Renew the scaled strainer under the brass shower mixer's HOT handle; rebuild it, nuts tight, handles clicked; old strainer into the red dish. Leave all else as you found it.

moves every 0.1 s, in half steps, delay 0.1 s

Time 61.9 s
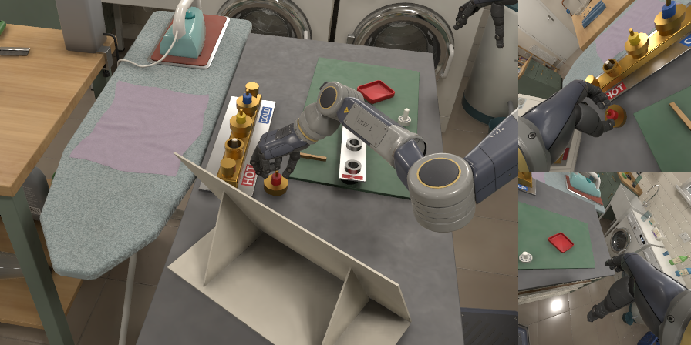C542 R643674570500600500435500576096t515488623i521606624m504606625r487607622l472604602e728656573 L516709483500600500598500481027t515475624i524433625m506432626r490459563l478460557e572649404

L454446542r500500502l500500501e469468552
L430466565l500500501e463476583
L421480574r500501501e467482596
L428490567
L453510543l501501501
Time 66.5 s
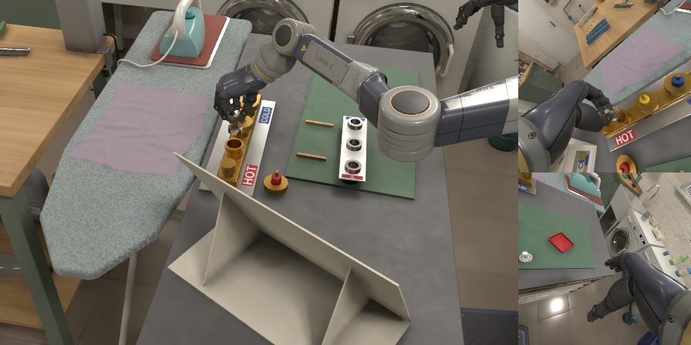C542 R643674570500600500435500576096t515488623i521606624m504606625r487607622l472604602e728656573 L495687502500600500598500481003t515463624i524444625m506445624r490457556l478458551e562636428

L560482542500518500500t500493497e499492504
L587502561500526500500t500494498i499505498m500502499e500502506
L601516572500532500500t500494498e500510514
L606524578499534499500t501493498i499506498m500502499e500514525
L608524577500534497500t501492498m500503499e500514531
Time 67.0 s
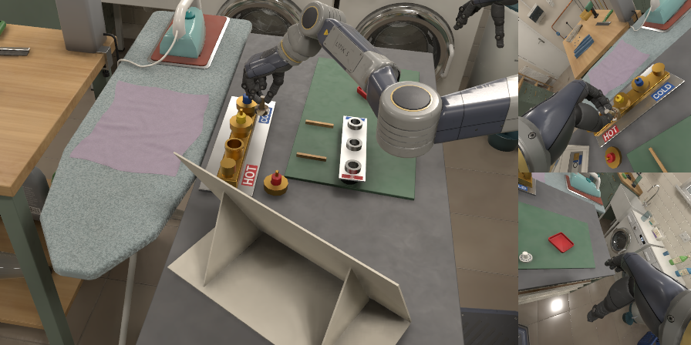C542 R643674570500600500435500576096t515488623i521606624m504606625r487607622l472604602e728656573 L512684515499600500593501462003t515463624i524444625m506446625r490457556l478458551e561635429

L608522577501534499500t501491497i498507497e501518535
L606522575500534500500m500503498e502518542
L606522575500534500500e503516552
L606522575500534500500e505512557
L606524575500534500500t500490497i498508498m500504499e508512560
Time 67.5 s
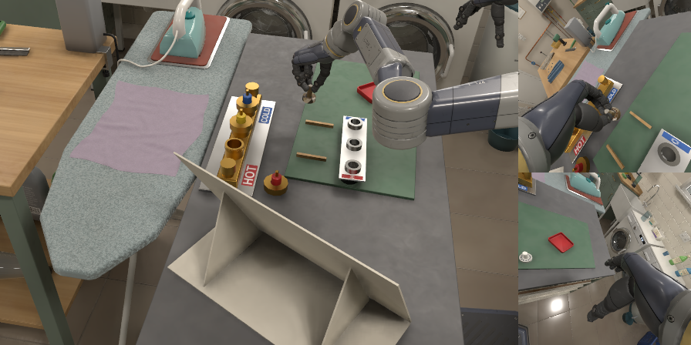C542 R643674570500600500435500576096t515488623i521606624m504606625r487607622l472604602e728656573 L541691536500600500576500435003t515462624i523444625m506446624r490457556l478458551e562639439

L606524575501534499500t501489496i498509497m500504498e512514564
L606522575501534499500e516512568
L606522575500534500500i499508497m500504498e521514574
L603522575500534500500t500490497e527514577
L599522571501532499500i498508497e530512571
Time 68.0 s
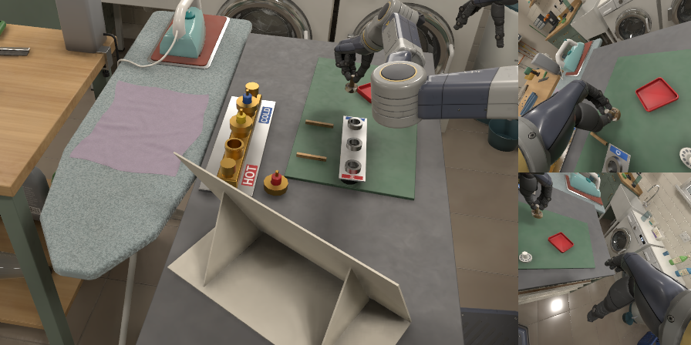C542 R643674570500600500435500576096t515488623i521606624m504606625r487607622l472604602e728656573 L570697558500600499551499414003t515462624i524444625m506446624r490457556l478458551e565642458

L578516555503524500500t500491497e527508557
L555510536503516500500
L527504516500508500500t500492498i499507498m500503499
L508500503
hold
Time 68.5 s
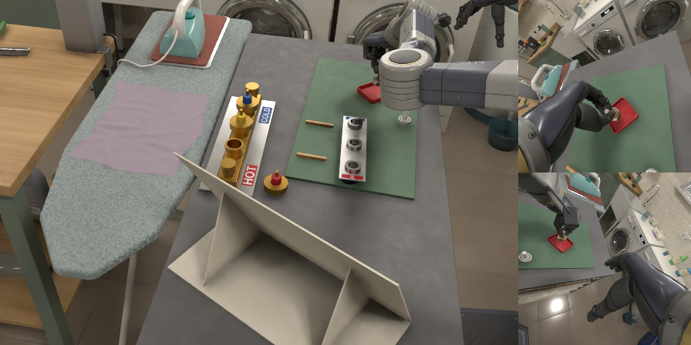C542 R643674570500600500435500576096t515488623i521606624m504606625r487607622l472604602e728656573 L588702571500600499533499405003t515463624i524444625m506446625r490457556l478458551e571644471

L500498497503500500500t500494498i498506498m500502499
Lt500496498i499504498m500501499
Lt500497499i499503499r500500501l500501501
Lt500497499r500501502l501501502
Lt501494498i499505498m500502499r500501502
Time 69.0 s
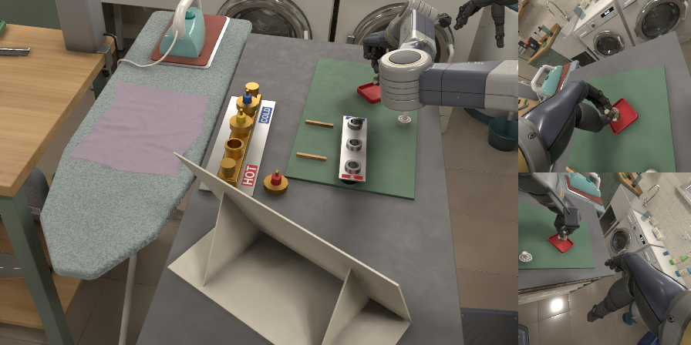C542 R643674570500600500435500576096t515488623i521606624m504606625r487607622l472604602e728656573 L588702571500600500533500405004t515464624i524444625m506446625r490457556l478458551e571644471

L499498496t501492498i499506498r499500500
L497498494l500499499
Lt501491498i498506498m500503499r500499498
Lt501492498
Lt501494498i498506498l500500499
